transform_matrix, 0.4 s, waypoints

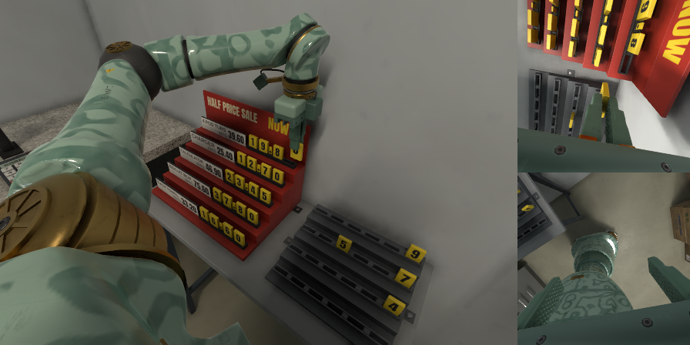R 313 -153 427, 0 0 -100, 0 -100 0, 110. L 467 433 248, 8 2 -100, 95 30 8, 7. Base. Head 56 38. Camera 119 71 552, 44 65 -62, 83 -56 0
right matrix: 1.000 0.000 -0.001 0.313 0.000 -1.000 0.001 -0.153 -0.001 -0.001 -1.000 0.427; gripper: 0.110
left matrix: -0.298 0.951 0.080 0.467 0.955 0.297 0.025 0.433 0.000 0.084 -0.996 0.248; gripper: 0.007
base: 0.000 0.000 0.000
head: 0.979 0.669

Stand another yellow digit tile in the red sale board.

right matrix: 1.000 0.000 -0.001 0.313 0.000 -1.000 0.000 -0.153 -0.001 0.000 -1.000 0.427
left matrix: -0.296 0.952 0.083 0.489 0.955 0.294 0.031 0.480 0.005 0.088 -0.996 0.213; gripper: 0.000
head: 0.977 0.669
